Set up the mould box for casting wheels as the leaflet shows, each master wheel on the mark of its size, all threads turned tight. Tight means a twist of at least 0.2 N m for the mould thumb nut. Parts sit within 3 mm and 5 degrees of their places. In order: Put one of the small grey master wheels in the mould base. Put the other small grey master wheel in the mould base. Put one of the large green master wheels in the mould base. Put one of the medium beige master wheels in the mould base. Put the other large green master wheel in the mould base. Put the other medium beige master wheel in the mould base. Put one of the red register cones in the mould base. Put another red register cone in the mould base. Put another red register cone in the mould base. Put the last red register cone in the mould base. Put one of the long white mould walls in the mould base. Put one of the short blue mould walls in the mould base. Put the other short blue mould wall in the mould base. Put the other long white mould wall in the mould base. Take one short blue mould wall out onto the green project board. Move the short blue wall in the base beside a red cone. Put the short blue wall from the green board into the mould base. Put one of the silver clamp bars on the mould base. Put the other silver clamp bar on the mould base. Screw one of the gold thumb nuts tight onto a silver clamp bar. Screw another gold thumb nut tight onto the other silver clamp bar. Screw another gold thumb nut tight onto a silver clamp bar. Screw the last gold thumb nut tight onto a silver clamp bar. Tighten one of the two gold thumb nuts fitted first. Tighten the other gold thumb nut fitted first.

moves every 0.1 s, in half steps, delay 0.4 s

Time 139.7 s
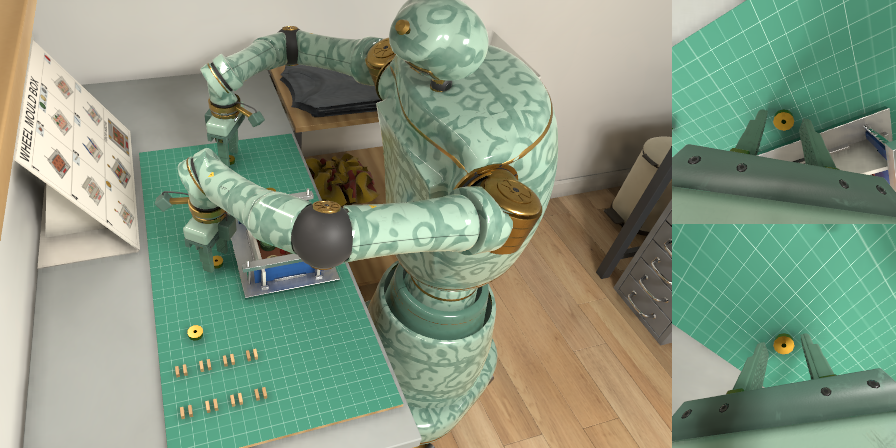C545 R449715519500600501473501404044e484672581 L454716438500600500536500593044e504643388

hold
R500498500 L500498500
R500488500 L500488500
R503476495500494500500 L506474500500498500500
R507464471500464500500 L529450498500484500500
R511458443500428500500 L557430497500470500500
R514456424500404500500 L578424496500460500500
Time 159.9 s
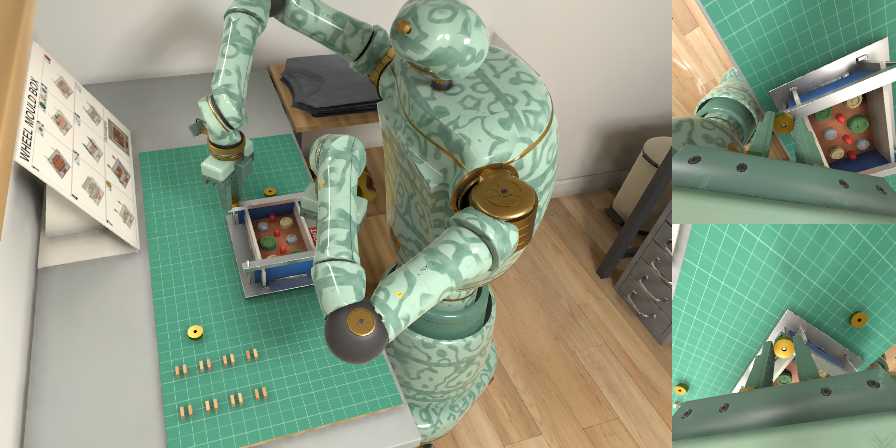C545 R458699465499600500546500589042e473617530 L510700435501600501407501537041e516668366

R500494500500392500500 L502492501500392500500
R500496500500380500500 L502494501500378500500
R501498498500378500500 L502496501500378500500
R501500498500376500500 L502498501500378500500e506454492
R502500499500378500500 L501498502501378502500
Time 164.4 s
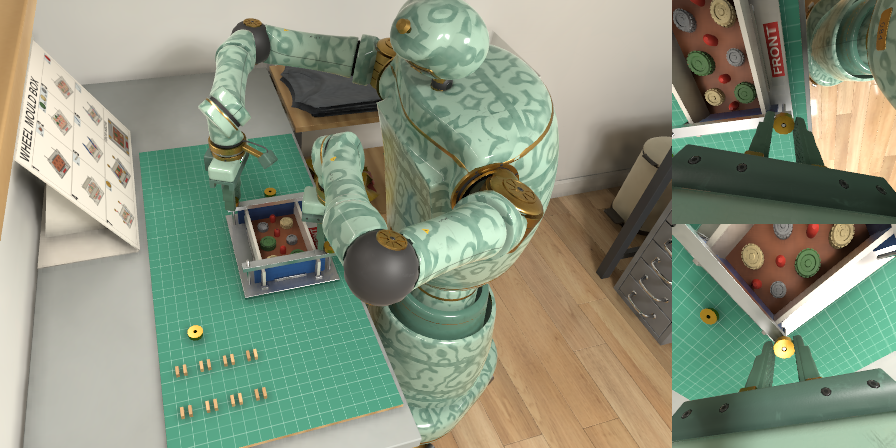C545 R459699464500600500462500408025e464644536 L510700436501600500595500470026e520635364

R498500501502624499500 L501500498500622500500e493556498
R498500501500624500500 L499500498500622500500
R499500502500624500500 L499502498500624500500
R499500502500624500500 L499502498500624500500
R499502502502624499500 L499502498500622500500
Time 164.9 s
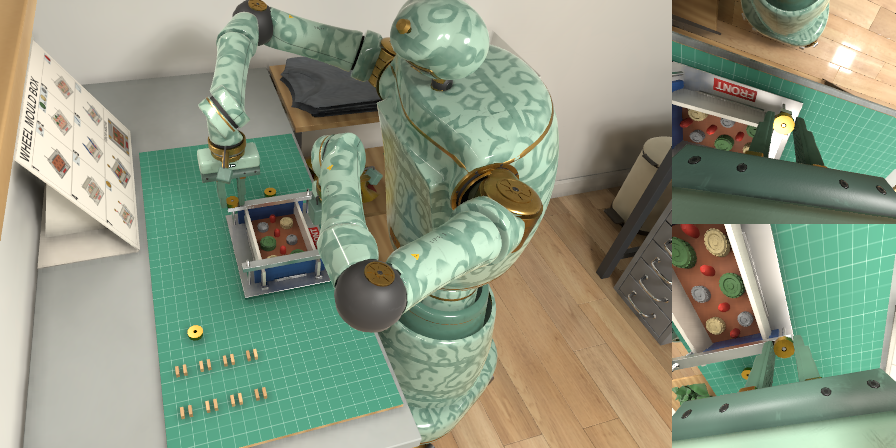C545 R458699464500600500400500494025e467633535 L510700436501600500516500401026e518648363

R499502502502624499500 L499502498500622500500e498556507
R499502502501624502500 L499502498502622499500
R499500504501622502500e512476491 L500502500502622499500e500536506
R499500504501622502500e503494497 L500502500500622500500
R499500504500596500500e498504501 L500502500500596500500
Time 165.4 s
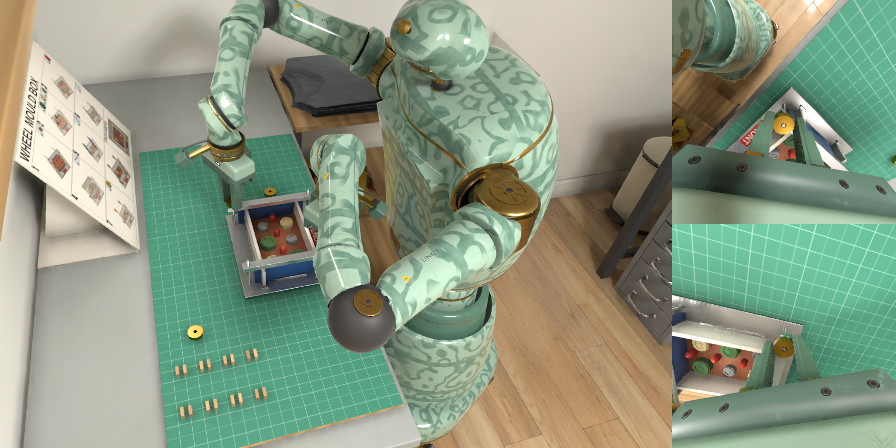C545 R458699464500600500450500587025e471622531 L510700436501600500419501442026e517661365

R499500502502550499500 L502502499500550500500
hold
hold
R499500502501500502517
hold
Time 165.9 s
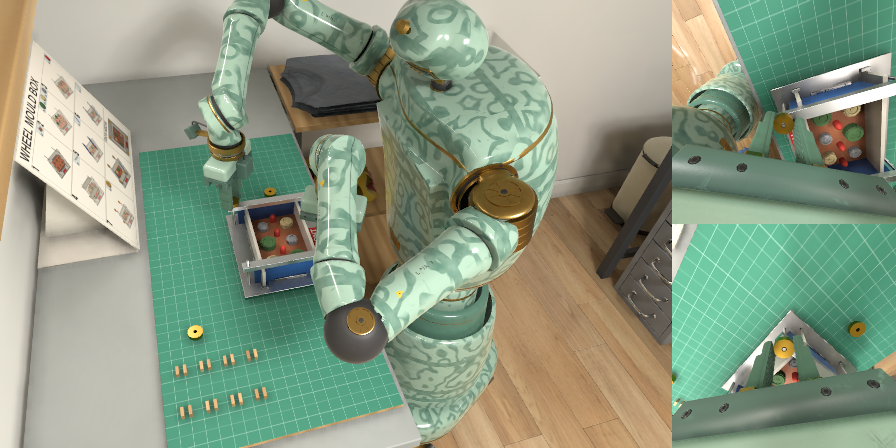C545 R458699464499600500543500590025e472618530 L510700435501600501406500535026e516669367

hold
hold
R502498499500490500500
R501496498500450500500
R501492498502406499500 L502502499
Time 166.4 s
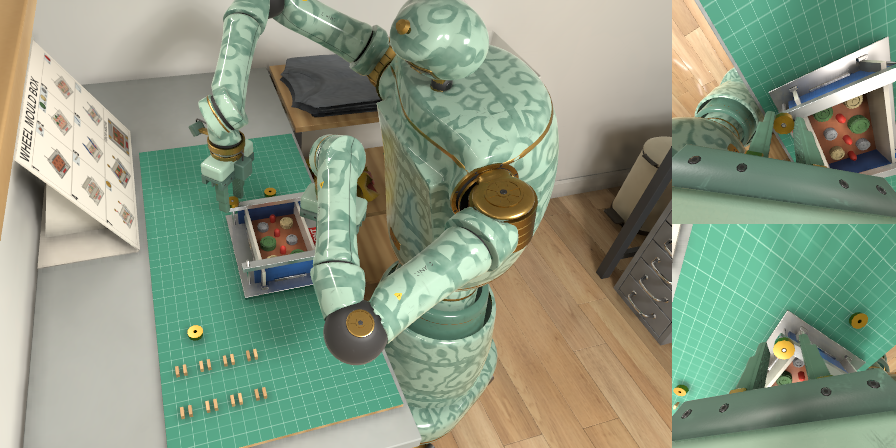C545 R458699465499600500546501589042e472618531 L510700435501600501407500537026e516669367

R501494498502382499500
R501498498500378500500
R502500499499378498500
R502498499500378500500
R501498498500378500500
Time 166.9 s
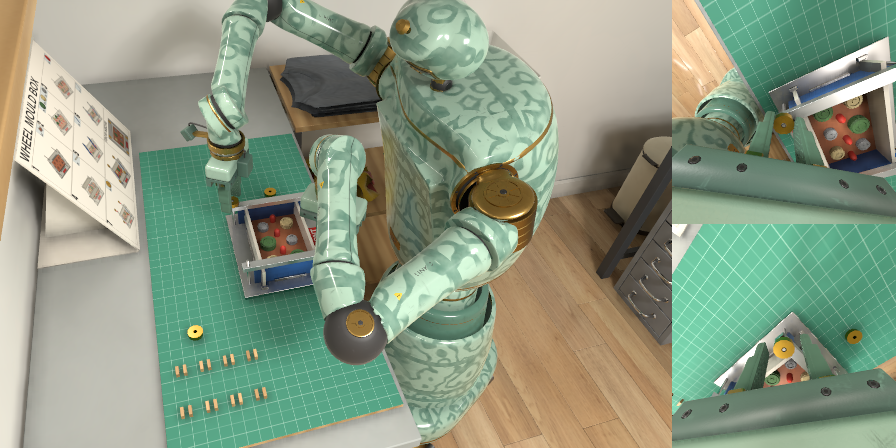C545 R458698464499600500502500600042e470624533 L510700435501600501407500537026e516669367

R503500497500378500500
R502500499500378500500
R502500499500378500500
R502500499500378500500
R502500499501378502500
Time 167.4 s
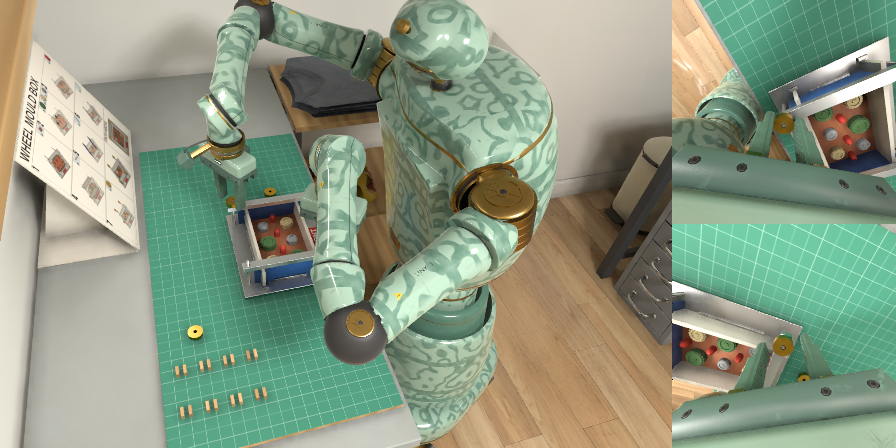C545 R458698464500600500412500547042e466636535 L510700435501600501407500537026e516669367

R502500501501378502500
R502500501502378501500
R502500501502378499500
R502498499500378500500e498548494
R502498499500378500500
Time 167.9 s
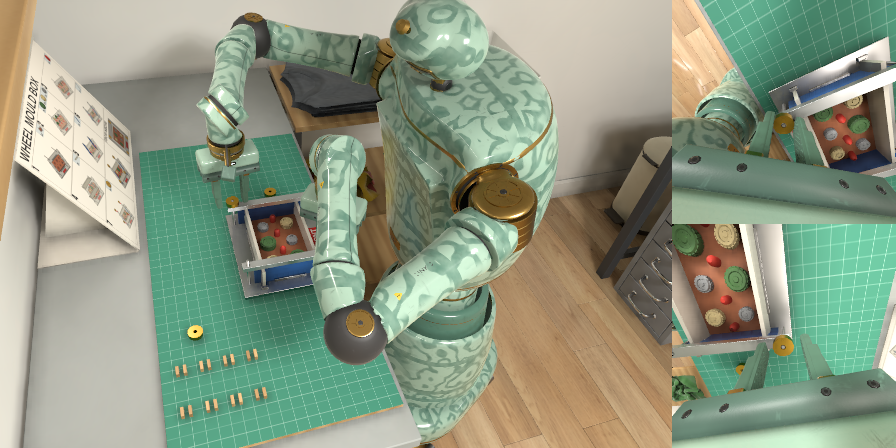C545 R458698464500600500419499442042e464647536 L510700435501600501407500537026e516669367

R502500501500378500500
R501500502500378500500
R501500502500378500500
R500500500500378500500
R500500500500378500500e502518493
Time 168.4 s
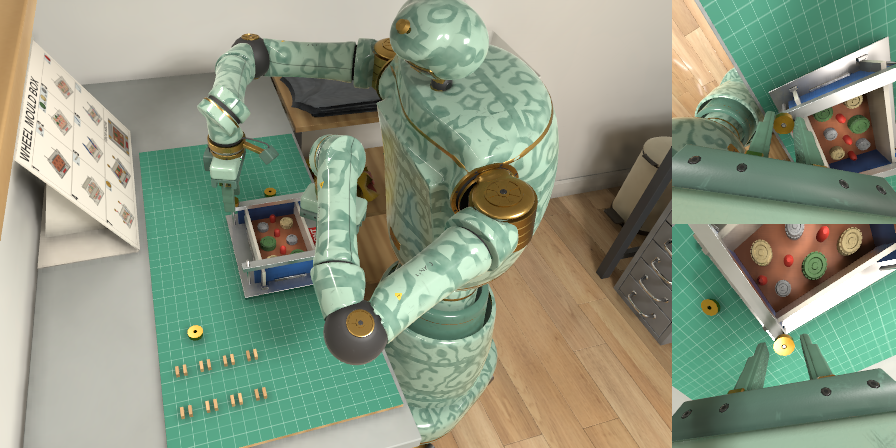C545 R459698464500600500515500401042e464658535 L510700435501600501407500537026e516669367

R500500500501378502500e499502498
R498498501501378502500e500500500
R498502501500376500500
R500506500500386500460
R502506499500426500460
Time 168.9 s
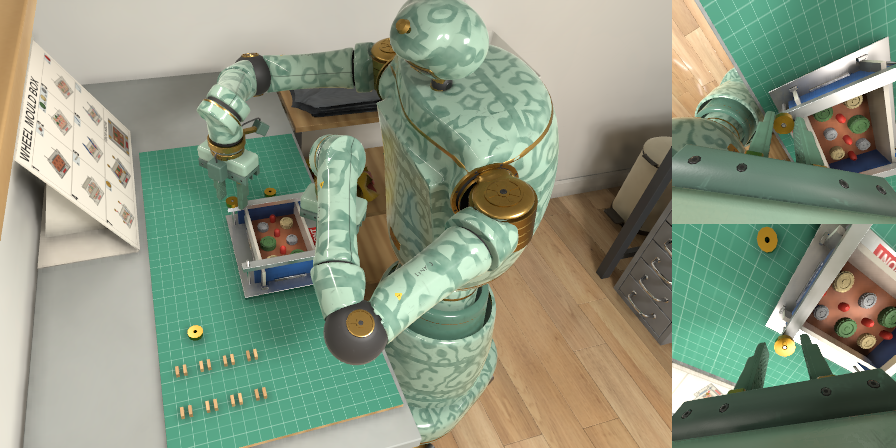C545 R458698465500600500595500469042e464665533 L510700435501600501407500537026e516669367

R502502499500472500467
hold
R500500500500510500500
R502500499500550500500
R502500499500594500500
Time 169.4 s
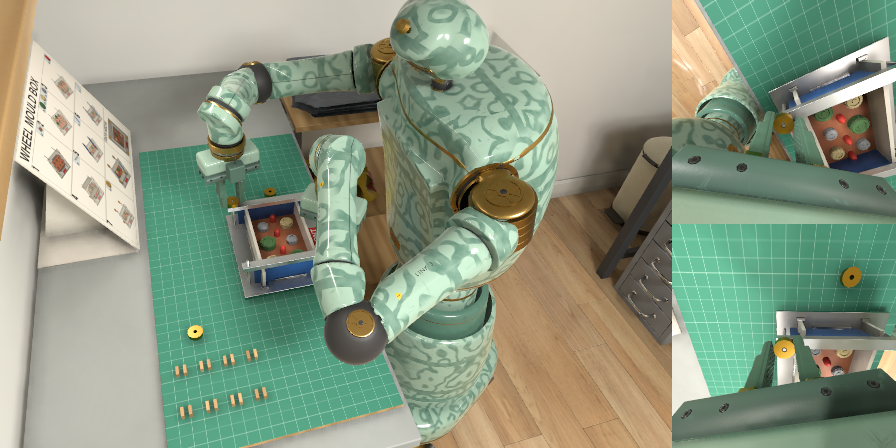C545 R458699465499600500584501554025e465670532 L510700435501600501407500537026e516669367

R502500499500618500500
R502500499502622499500
R501500498502622499500
R499500498500622500500
R499500498501622502500
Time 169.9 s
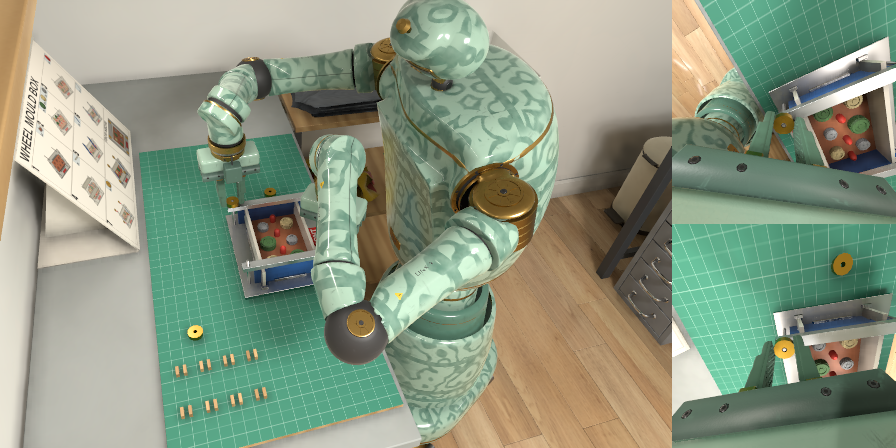C545 R458699465499600500599501513025e464664534 L510700435501600500407500537026e516669367

R499500498501622502500
R499502498501624502500
R498502499501624502500
R498502499501622502500
R498502499500622500500
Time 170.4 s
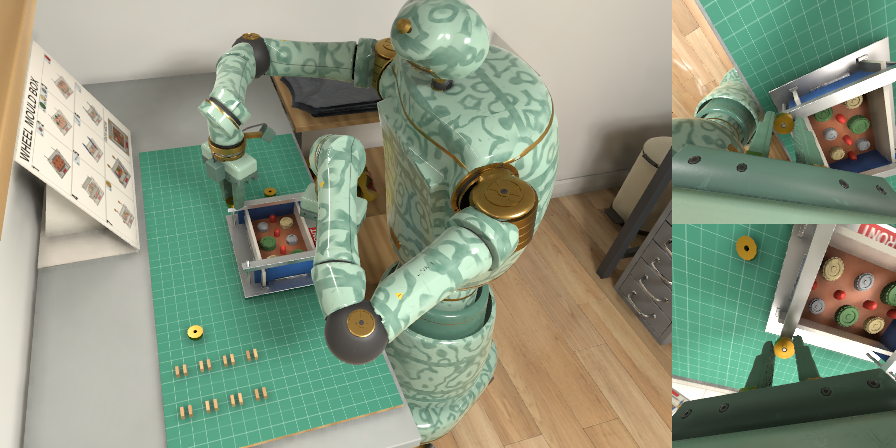C545 R459699465500600500556500417025e464652536 L510700435501600500407500537026e516669367

R498502499500622500500
R496502501501622502500
R496502501502622501500
R496502501502622499500
R497502503502622499500
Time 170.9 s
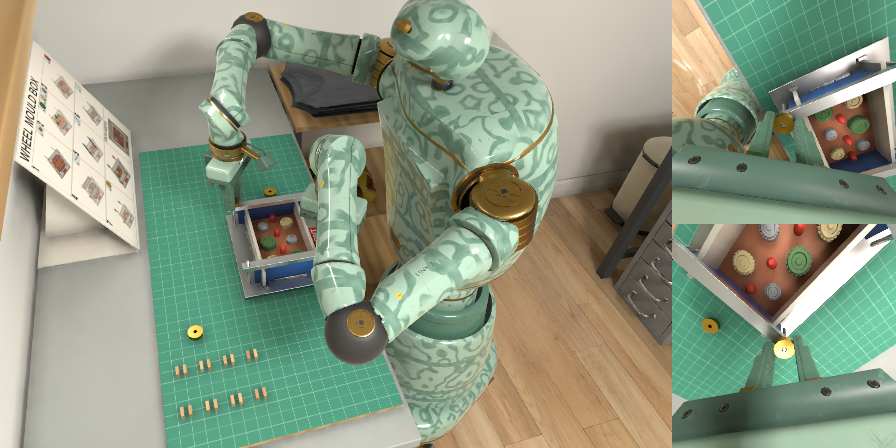C545 R459699464500600500451500413025e465641536 L510700435501600500407500537026e516669367

R497502503502622499500
R499502502502624499500
R499502504502624499500
R499502504502622499500
R499502504502622499500
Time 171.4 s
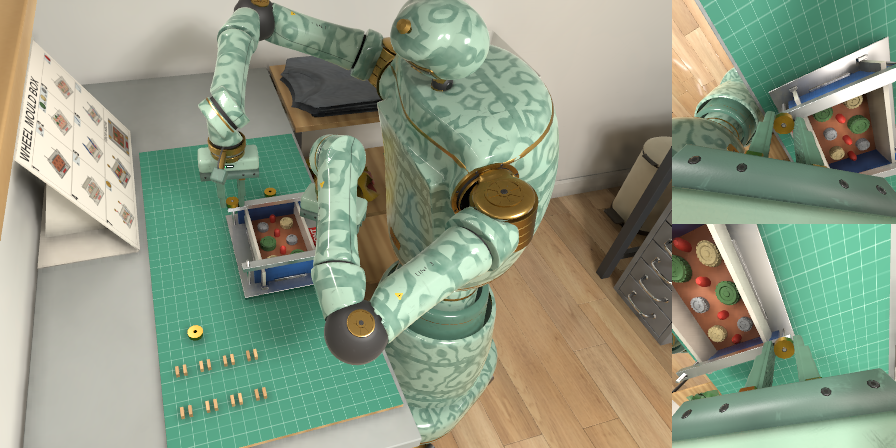C545 R458699464500600499400500505025e468630534 L510700435501600501407500537026e516669367

R499502504502622499500
R501502504502622501500e510480491
R501502504502622501500e500500500
R501502504502614499500e500500500
R501502504500574500500
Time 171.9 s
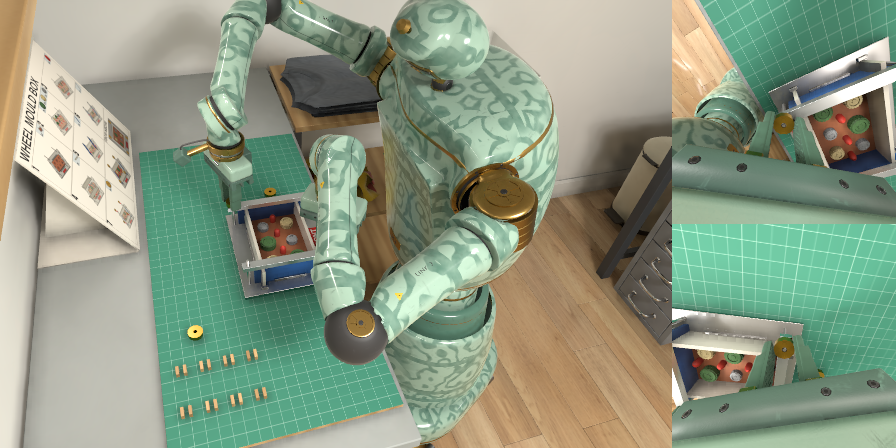C545 R458699464500600499460500592025e472619530 L510700435501600501407500537026e516669367

hold
hold
hold
R501502502502500499517
hold
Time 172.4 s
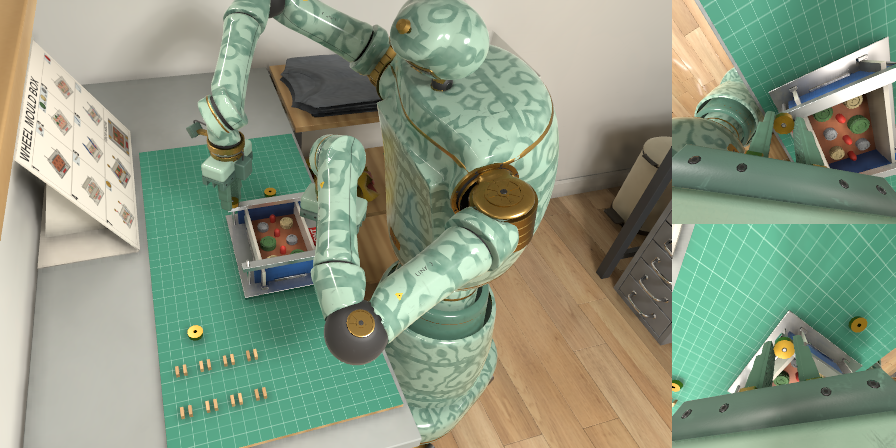C545 R458699464499600500545501589025e473617530 L510700435501600501407500537026e516669367

hold
hold
L502502499500498500516
hold
R502498499
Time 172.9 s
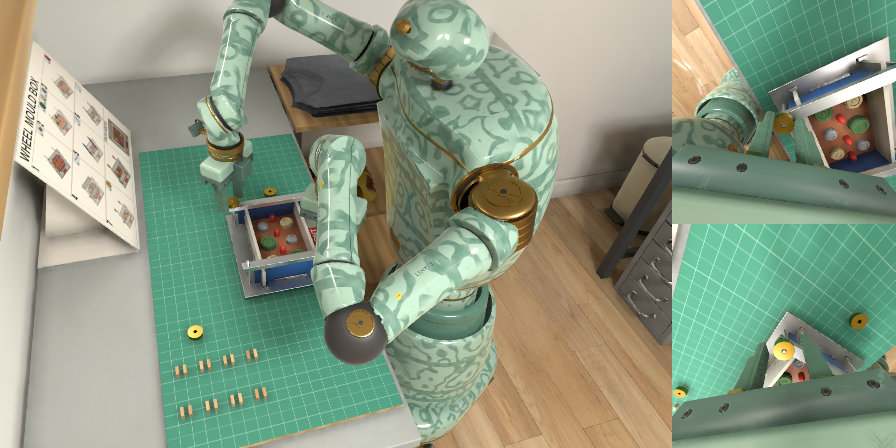C545 R458700465500600500546500589042e473618530 L510700435501600501407500537026e516669367

hold
R502492499
R502480499
R502474501500492500503 L502492499
R504482505500478500500 L502480501
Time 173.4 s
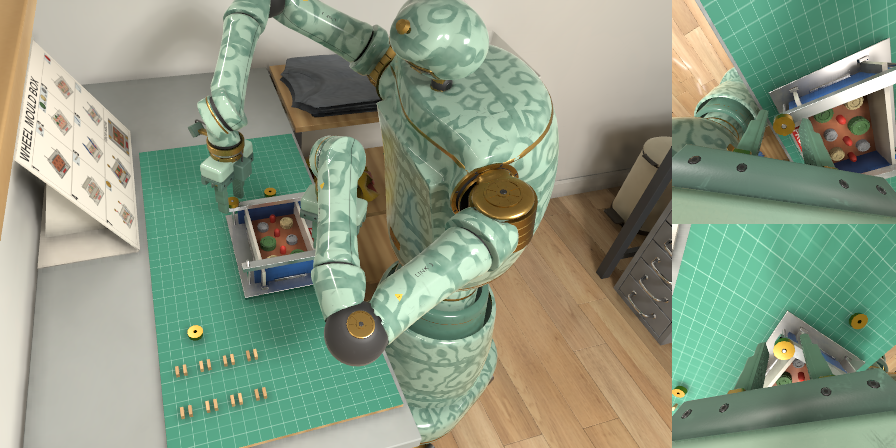C545 R458699465500600501546500589042e473617530 L510700435501600501407500536042e517669367

R508488512500452500500 L495474497500492500503
R513490519500424500500 L488480493499478498500
R519490526500402500500 L472486483500450500500
R520496528500390500500 L457490470500420500500
R520502528500384500500 L444492461500398500500
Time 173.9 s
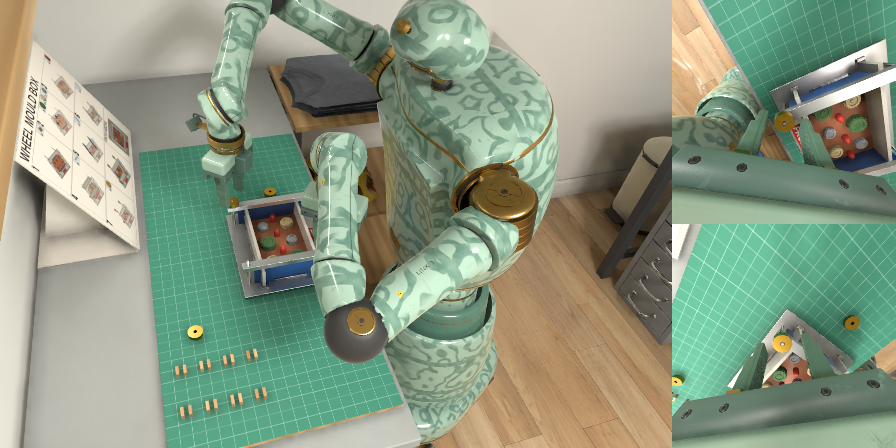C545 R459695466500600500530500595045e473617532 L510697435501600501406500534045e516665366

R520508528500384500500 L437496457500386500500
R520512530502384499500 L434498456498382501500e518472481
R522514529502384499500 L435498458498382501500e513474486
R522518529500384500500 L435498458501382502500e511472489
R520522530500384500500 L435498458501380502500e510470491
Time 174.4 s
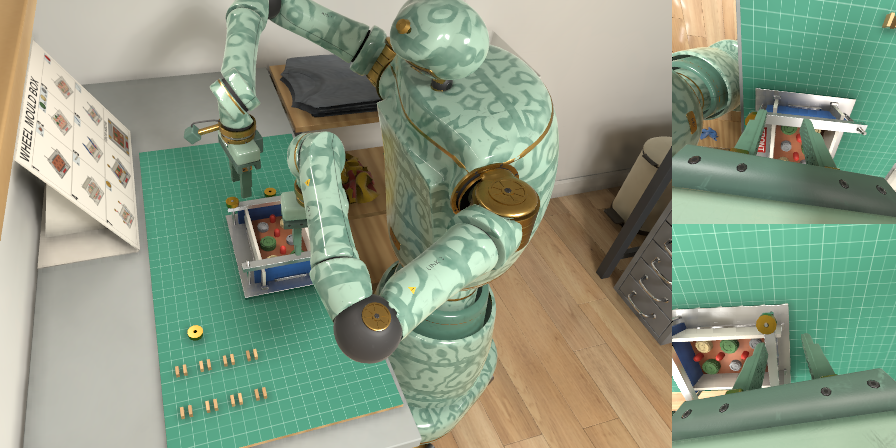C545 R463695473499600500438500578045e470626544 L498695427501600501407502463045e521657360

R521526532502384499500 L434502456498380501500e505472496
R523526531502384499500 L434508456498382501500e497480505
R523528531502384499500 L433518458499382502500
R521528532500384500500 L433530458499382502500
R520528530500388500500 L434536456498380501500
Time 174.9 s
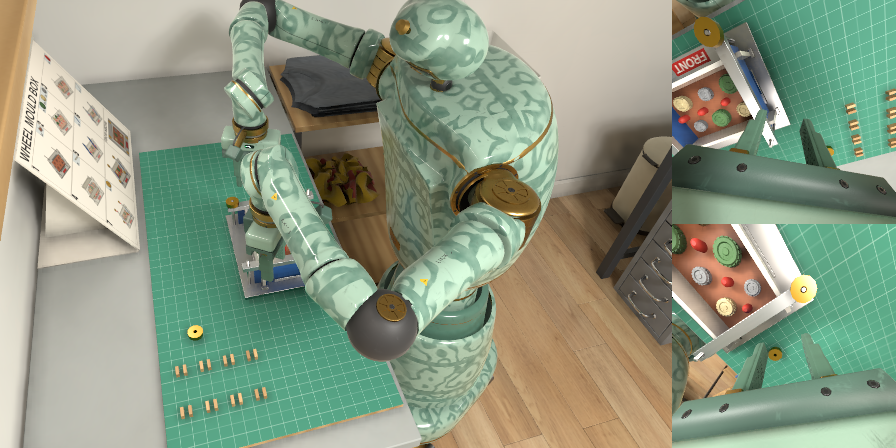C545 R469700480499600500401499484045e468640552 L480695416501600501490501401045e523650358

R520526530500392500500 L434538456500380500500
R517522524502410499500 L435538458499384502500
R513514517500438500500 L437540459499390502500
R506508509500466500500 L447534467499406502500
R503502503500486500500 L463524477501434502500
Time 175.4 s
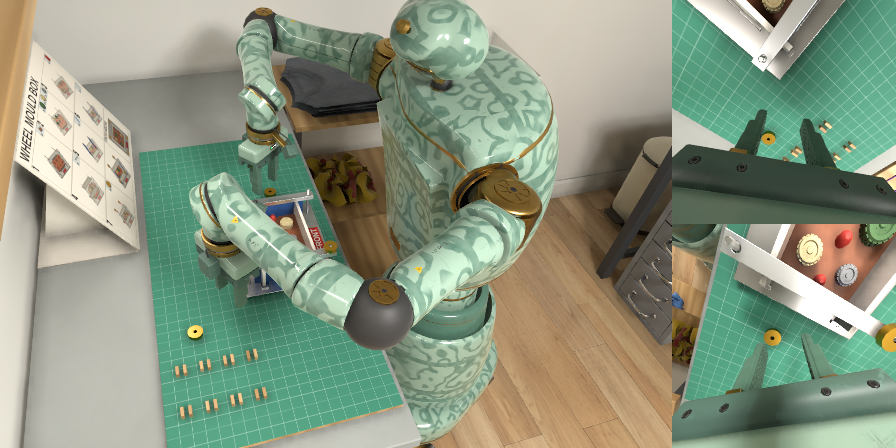C545 R474707488500600500462500407045e469653560 L462703405501600501583499445045e520648361

L480514489501464502500
L493506496500486500500
L500500500
hold
hold
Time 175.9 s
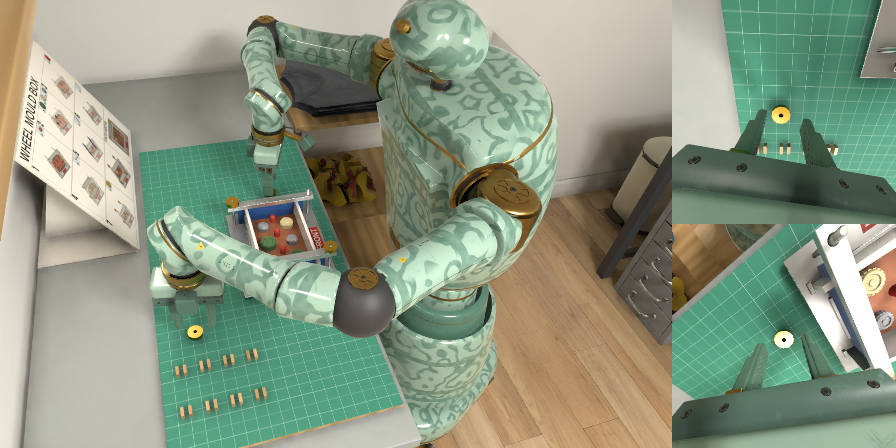C545 R475709491500600500492500400045e470657563 L450710397500600501599500513045e516650366

hold
R502512499500498500500 L501510502
R502522499500496500500 L501522502498502501500
R502528501500496500500 L500528500
R502524501 L502524499
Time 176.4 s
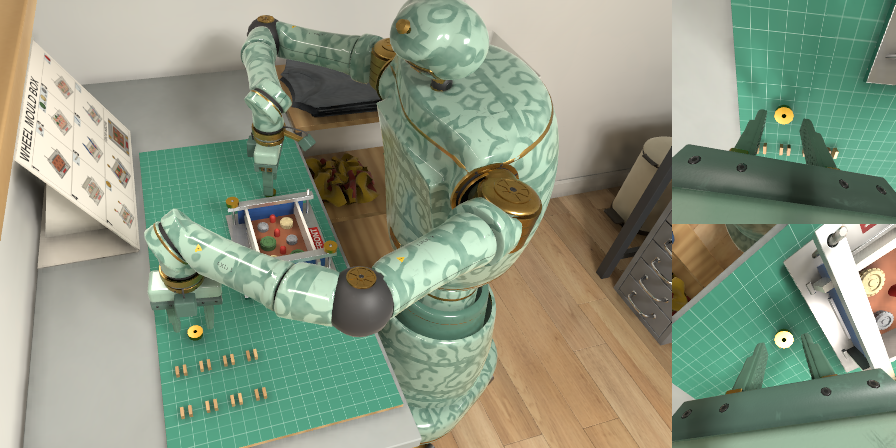C545 R476709491500600500492500400045e470657562 L450711397500600500599500515045e516650366

R502516499 L502514499
R500508500500500500460 L502506501501500502460
R500502500500500500460 L501502502501500502460
R500500500500500500470 L500500500500500500460
L502500499500500500490
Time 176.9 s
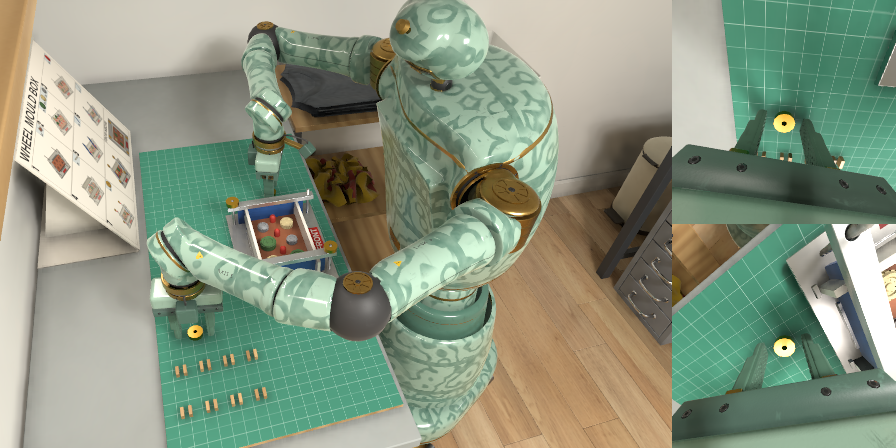C545 R476715491500600500494500400045e470661562 L450716397500600500599500514045e515653366

R501496502 L502498499500500500490
R501486502 L502488499500500500490
R504476499500494500500 L503476503500494500500
R511468493500466500500 L511466516500460500500
R521462486500432500500 L522464529500424500500e504452501
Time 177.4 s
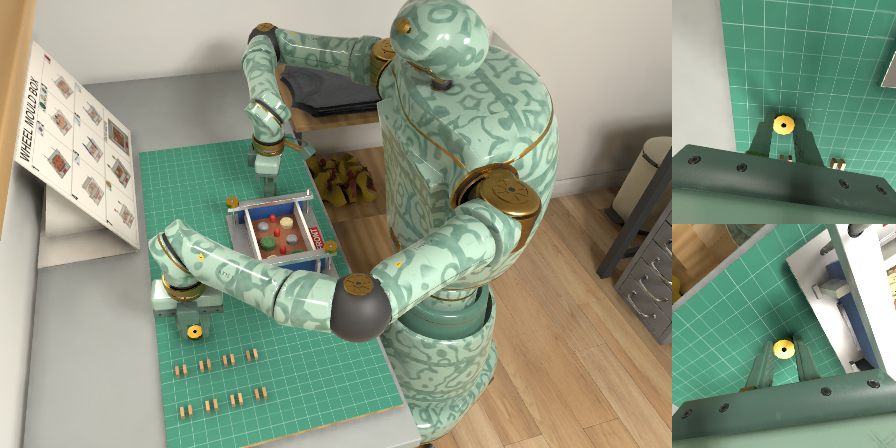C545 R476716491500600500494500400025e470661562 L450716397500600500599500514025e516653366

R526458482500410500500 L529462540502400499500e505440503
R528454482500400500500 L532460543502390499500
R530456481500396500500 L533460545502386499500
R530458481500396500500 L535460544501384498500
R530464481500396500500e490506463 L535460544501384498500
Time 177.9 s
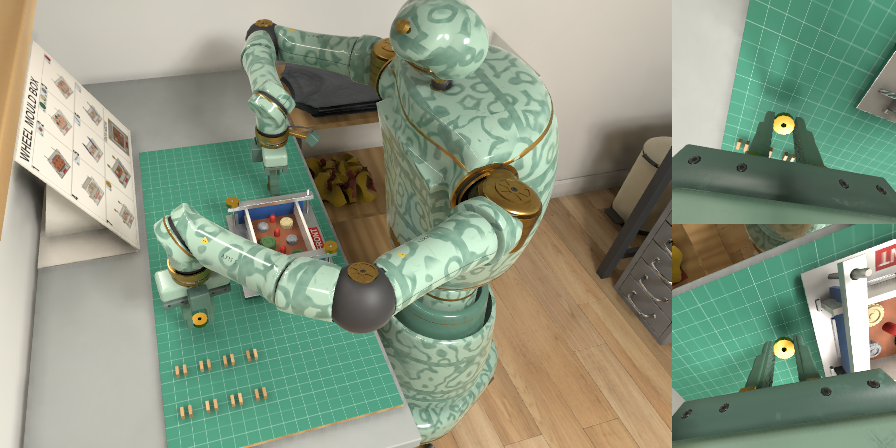C545 R479707488500600500535501406025e469658559 L454709402499600500582501557025e517644366

R528468480500396500500e490512461 L533458545502384499500
R528472480500396500500e491512459 L533458545500384500500
R528472480500396500500e491506459 L535462544500384500500
R530478480500396500500e493494460 L535476544502386499500e509454525
R530486480502398499500e494490464 L534494541502394499500e506480515
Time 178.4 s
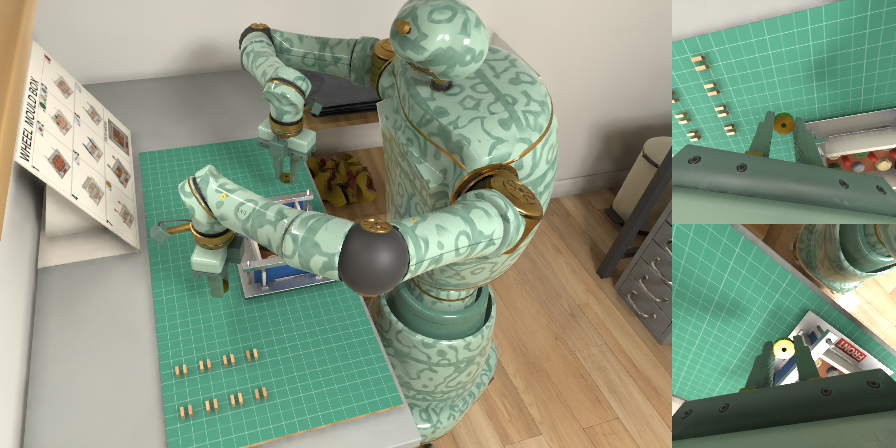C545 R486697483499600500597501474025e466658550 L462699413500600500493500600025e519627370

R527498478502400499500e494506464 L525504531502418499500e502486514
R524506481499408498500e496528464 L516506521500444500500e497486513
R519508487499430498500e498532471 L509502510500472500500e500492508
R512504491500456500500e501522479 Le501496502
R507502496500478500500 L502498501
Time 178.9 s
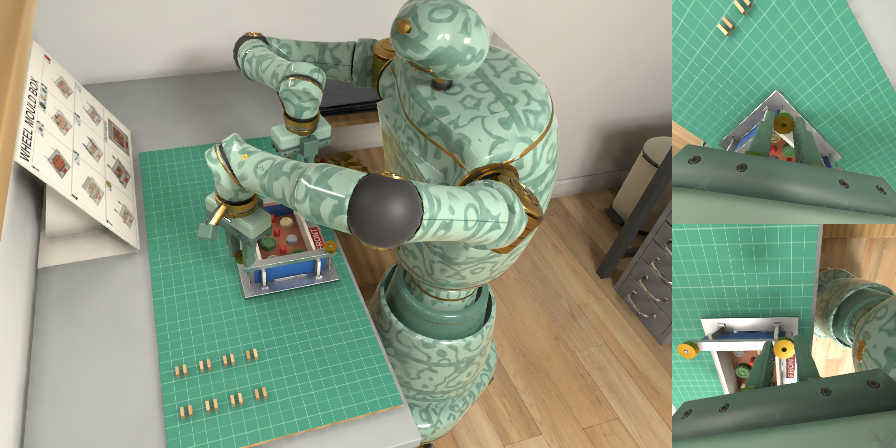C545 R494693478499600501578500562025e464658540 L470695423500600500415500552025e521616376

R504500499
hold
hold
L500502500
L499504498
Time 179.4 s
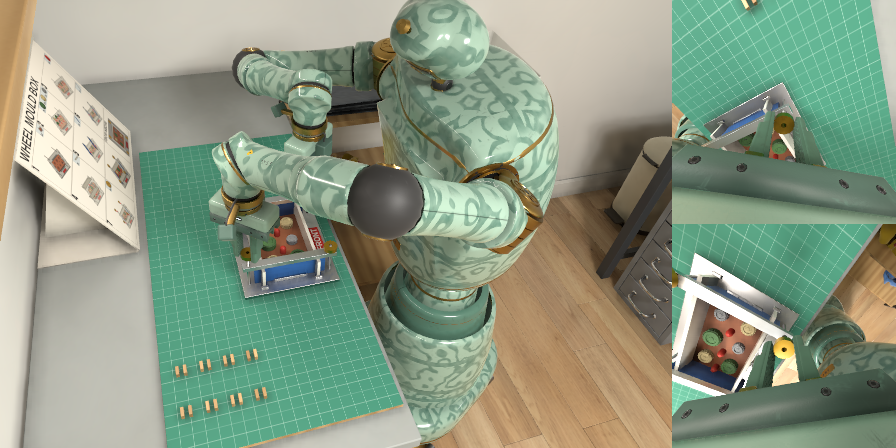C545 R496694476500600500550500587025e464663535 L471695424500600500409500541025e521615377

R500506500 L499506498499500498500
R502512499 L500506500
R502514501 L501510502
R502512501 L502510499
R500512500 L502510499
R500510500 L500512500
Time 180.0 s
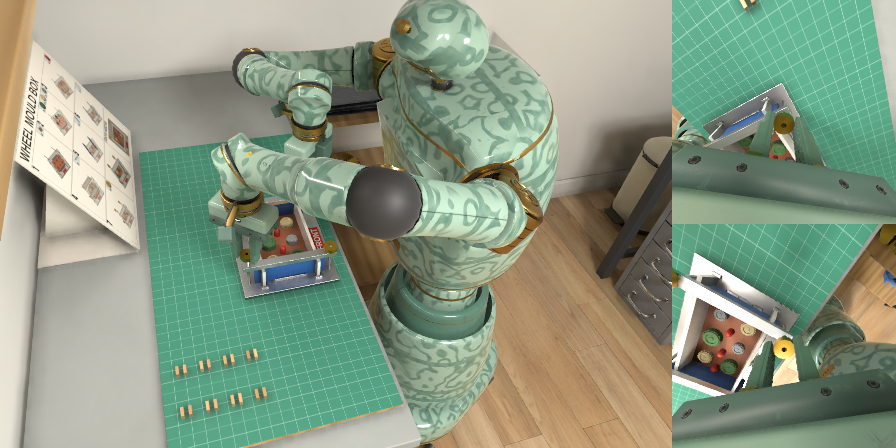C545 R496695475500600500550500586025e464664535 L471696424501600500409501542025e520616377

R500508500 L500508500
R501506502501508502500 L502506499501508502500
R501504502501548502500 L501502502501548502500
R501502502500594500500 L501502502500594500500
R501502502500618500500 L501502502500618500500
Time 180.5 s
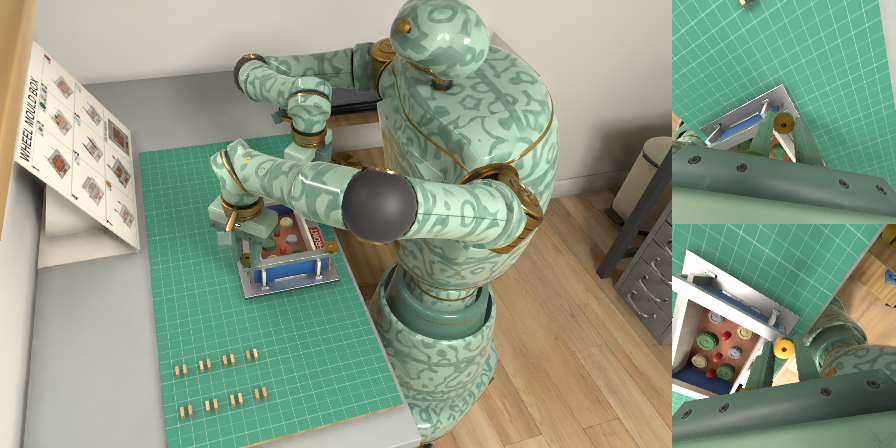C545 R496698476500600500550500586025e465667536 L471699424501600500409501542025e519617377

R501502502500624500500e498454509 L501502502502622499500
R501502502501624502500 L501502502502624499500
R502502501502624501500 L501502504500624500500
R502502501502624499500 L501502504500624500500
R502502501500624500500 L503502503500624500500
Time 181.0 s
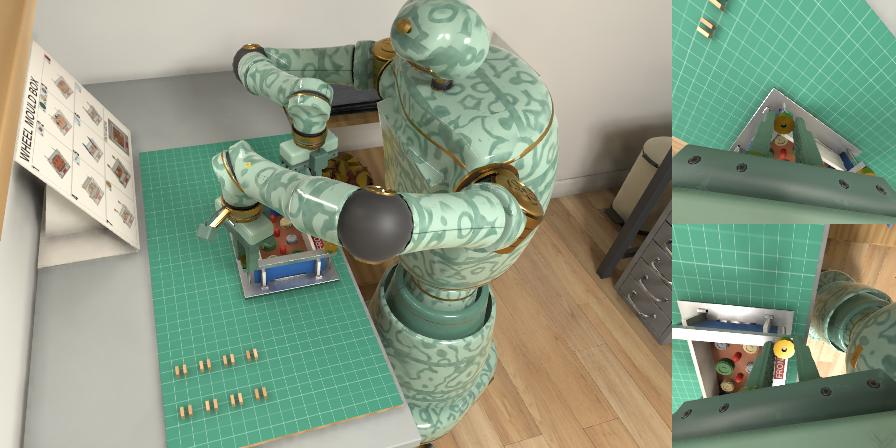C545 R497699476500600500593500537025e464659538 L471700424500600500454500589025e518626372

R502502499500624500500e505454503 L502502501500624500500
R502502499500624500500 L502502501500624500500
R502502499500624500500 L502502501500624500500
R500502500502624499500 L502502501500626500500
R500502500502624499500 L502502501500626500500
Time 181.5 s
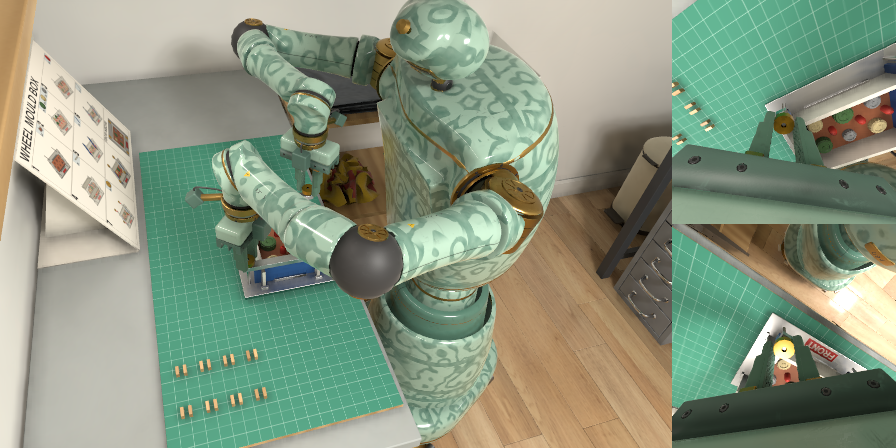C545 R497699476499600500575500434025e465645540 L471700425500600500558500581025e516637368

R500502500500624500500 L504502501500624500500
R500502500500624500500 L504502499500624500500
R500502500500622500500 L504502499500624500500
R500502500500622500500 L504502499500624500500
R498502501502622499500 L504502499500624500500
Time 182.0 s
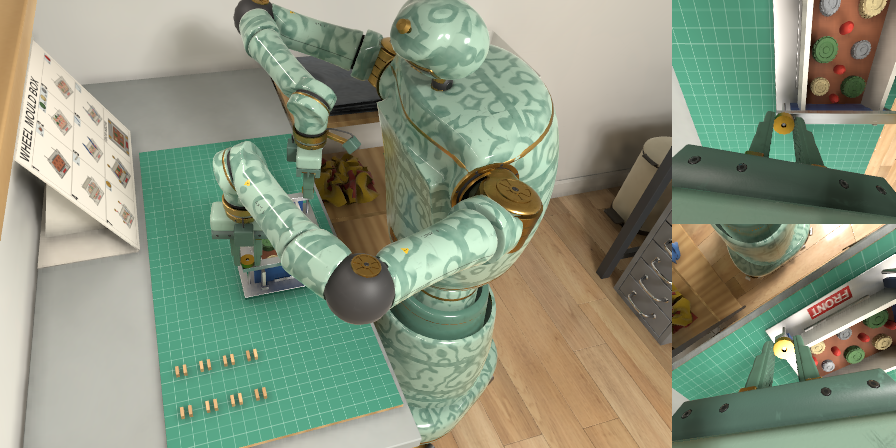C545 R497699475500600500474500403025e467632540 L471700425500600500599500484025e515648367

R498500501502624499500 L501502498500624500500
R498500501500624500500 L501502498500624500500e496550509
R499500502501624502500 L501502498500624500500
R499500502502622501500 L501502498500624500500
R499500502502622499500 L501502498500626500500e499522504
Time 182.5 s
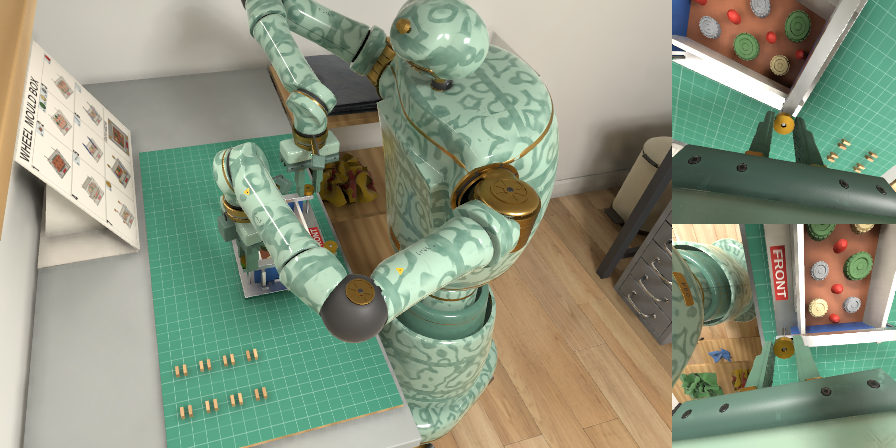C545 R497699475500600500402500480025e472619538 L472700425500600501530500405025e514658368

R499500502500622500500e533454483 L501502498500624500500e501508502
R499500502501624502500e524470487 L501502498499624498500e501508502
R499500502501614502500e509488495 L501502498499616498500
R499500502500574500500 L501502498500576500500
L501502498500530500500
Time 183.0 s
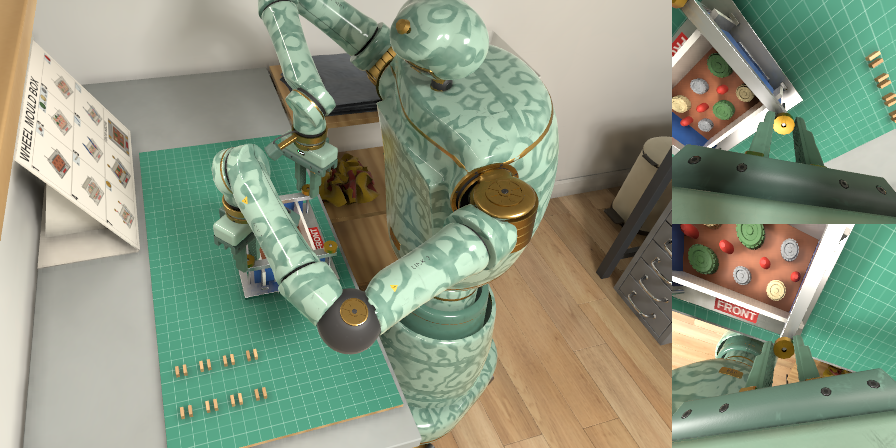C545 R496699475500600499439500579025e481606534 L472700425500600501428501431025e514666369

hold
hold
R499500502502500501517 L501502498498502499517
hold
L501502498500500500500
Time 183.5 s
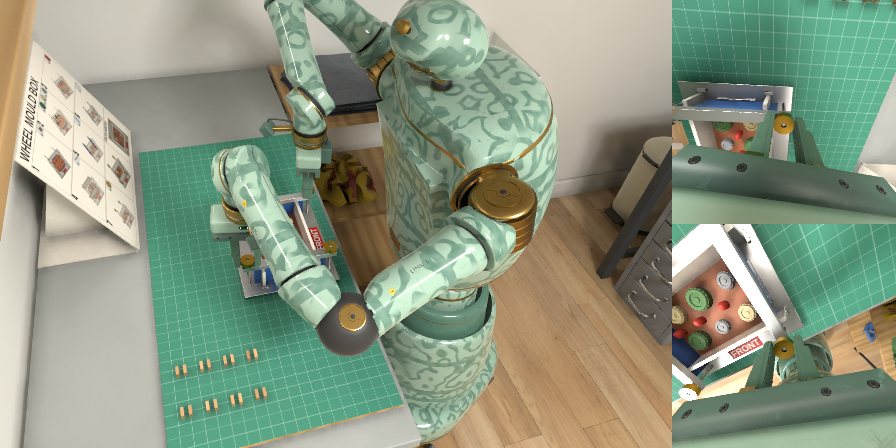C545 R496699475500600499500501600025e482604534 L471700425500600501401501490025e514669371

hold
R502496499500472500500 L502496501500474500500
R502492499500426500500 L502492501500426500500
R502492499499392498500 L501490502500392500500
R502494499499378498500 L501494502500380500500
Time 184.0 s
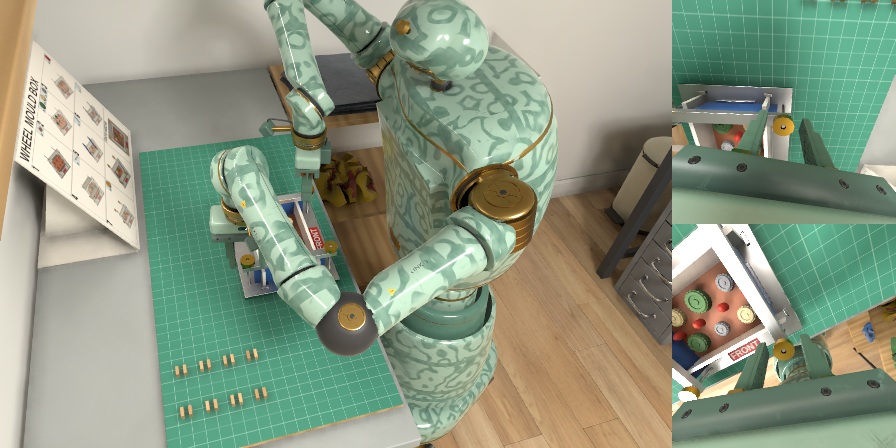C545 R496699475499600500500500600042e482604533 L471700424501600501400501490042e514669370

R501498498500376500500 L502496501500378500500
R501500498500378500500 L502498501500376500500
R504500499500378500500 L502498501500376500500
R504500501500378500500 L501498502500378500500
R502500501500378500500 L501498504500378500500
